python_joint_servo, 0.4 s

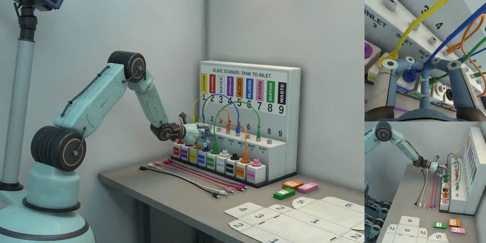R joints -18 39 96 30 -44 59, 713 156 137, 96 -4 -28, 1 -99 17, 0, tips 0 -13 133, 5 2 134, -4 2 133. Torso joints 150. Base. Camera -595 -1218 610, 63 75 -21, 76 -65 0
arm.servo_j([-0.315, 0.673, 1.678, 0.529, -0.762, 1.034])
arm.gripper.move(0.000)
arm.move_thumb(0.000, -0.013, 0.133)
arm.move_index(0.005, 0.002, 0.134)
arm.move_middle(-0.004, 0.002, 0.133)
torso.move(0.150)
base.move(0.000, 0.000, 0.000)

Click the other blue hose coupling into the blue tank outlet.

arm.servo_j([-0.314, 0.684, 1.674, 0.523, -0.768, 1.041])
arm.move_thumb(0.000, -0.011, 0.130)
arm.move_index(0.003, 0.002, 0.129)
arm.move_middle(-0.004, 0.002, 0.128)
